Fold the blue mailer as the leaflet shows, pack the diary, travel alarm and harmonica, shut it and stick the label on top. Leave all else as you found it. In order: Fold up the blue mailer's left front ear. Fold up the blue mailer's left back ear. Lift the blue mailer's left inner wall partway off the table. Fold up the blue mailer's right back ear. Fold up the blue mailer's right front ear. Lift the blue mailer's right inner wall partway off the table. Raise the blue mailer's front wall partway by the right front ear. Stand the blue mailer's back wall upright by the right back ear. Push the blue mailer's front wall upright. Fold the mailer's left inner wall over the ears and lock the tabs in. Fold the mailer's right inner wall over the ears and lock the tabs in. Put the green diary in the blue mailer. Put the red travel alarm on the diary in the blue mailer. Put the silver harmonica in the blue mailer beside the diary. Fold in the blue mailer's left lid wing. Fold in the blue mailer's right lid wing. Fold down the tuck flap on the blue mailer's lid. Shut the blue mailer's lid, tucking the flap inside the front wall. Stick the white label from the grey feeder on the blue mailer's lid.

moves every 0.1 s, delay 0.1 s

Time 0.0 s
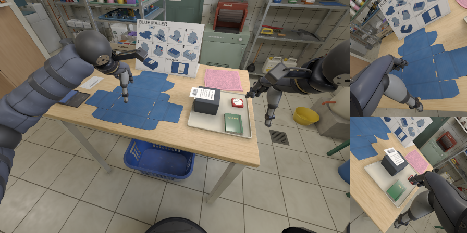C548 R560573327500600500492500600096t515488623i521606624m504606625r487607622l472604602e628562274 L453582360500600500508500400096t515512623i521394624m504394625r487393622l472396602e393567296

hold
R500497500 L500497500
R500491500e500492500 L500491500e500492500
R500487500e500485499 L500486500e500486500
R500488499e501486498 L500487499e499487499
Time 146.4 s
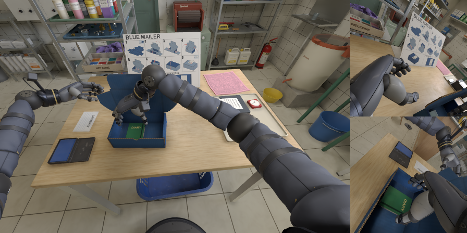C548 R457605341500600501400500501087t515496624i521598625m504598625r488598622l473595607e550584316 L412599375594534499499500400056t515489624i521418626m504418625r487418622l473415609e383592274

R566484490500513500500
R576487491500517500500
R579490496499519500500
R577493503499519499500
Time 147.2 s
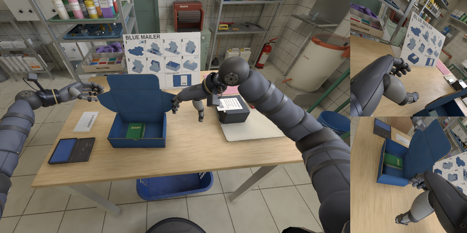C548 R512596342500600500411499546087t515496624i521598625m504598625r488598622l473595607e598584301 L412599375594534499499501400056t515489624i521418626m504418625r487418622l473415609e383592274

R564501538500522500500
R565501540500523499500
R566501541500524499500
R566502541500524500500
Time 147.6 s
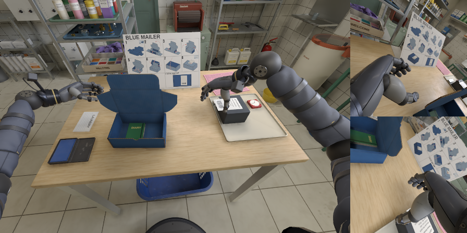C548 R540596357500600500431500572087t515496624i521598625m504598625r488598622l473595607e610580292 L412599375594534499499501400056t515489624i521418626m504418625r487418622l473415609e383592274

R564502540500523500500
R562503539501522499500
R558503538501520499500
R554504535500517499500
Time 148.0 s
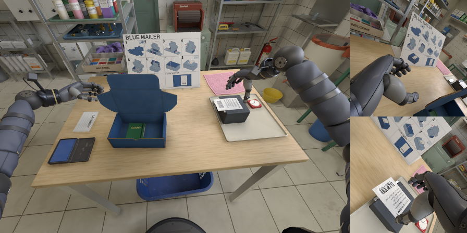C548 R568597375499600500459500591087t515496624i521598625m504598625r488598622l473595607e615578288 L412599375594534499499501400056t515489624i521418626m504418625r487418622l473415609e383592274

R547504530500513499500
R541505525501510499500
R535510519501506499500
R529518513501503499500
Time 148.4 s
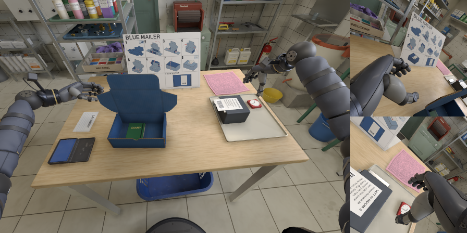C548 R589599387500600499479501598087t515496624i521598625m504598625r488598622l473595607e613576291 L412599375594534499499500400056t515489624i521418626m504418625r487418622l473415609e383592274

R524530506e503504495
R520538500
R512527498
R504509499
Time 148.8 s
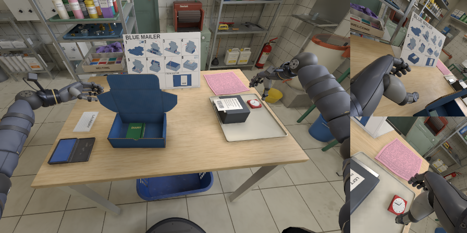C548 R600610391500600500482500598087t515496624i521598625m504598625r488598622l473595607e614577290 L412599375594534499499500400056t515489624i521418626m504418625r487418622l473415609e383592274

hold
R499499500500500500500
hold
R500502500t500506500i500495500m500495500r500496500l499498501
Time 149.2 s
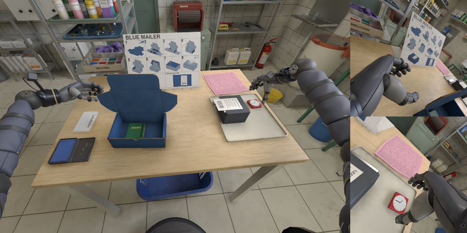C548 R601613390500600500482500598087t515496624i521598625m504598625r488598622l473595607e614578289 L412599375594534499499501400056t515489624i521418626m504418625r487418622l473415609e383592274

R501510500i500494500r500495500
R501519500500501500500m500495500r500495500
R501523500t500505500i500497500m500498500r500497500
R501522500500501500500t500501500i500499500m500498500
